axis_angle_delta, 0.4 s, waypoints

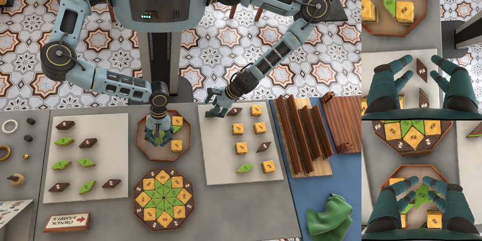R 476 -23 846, 38 -3 -92, -9 -100 -1, 6, tips 19 -13 128, 19 9 127, -19 20 131, -19 -20 131. L 341 197 835, -2 -39 -92, -100 6 0, 35, tips 19 26 131, 19 -26 131, -19 -26 131, -19 26 131. Base. Camera 823 -18 1808, -40 8 -91, 7 100 6

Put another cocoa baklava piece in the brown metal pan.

right position: 0.0 0.0 -1.6; gripper: 0.6; thumb: 0.0 0.0 0.0; index: 0.0 0.0 0.0; middle: 0.0 -1.3 -0.4; ring: 0.0 1.2 -0.4
left position: 0.0 0.0 -1.2; gripper: 3.7; thumb: 0.0 0.1 0.0; index: 0.0 -0.1 0.0; middle: 0.0 -0.1 0.0; ring: 0.0 0.1 0.0
base: 0.0 0.0 0.0
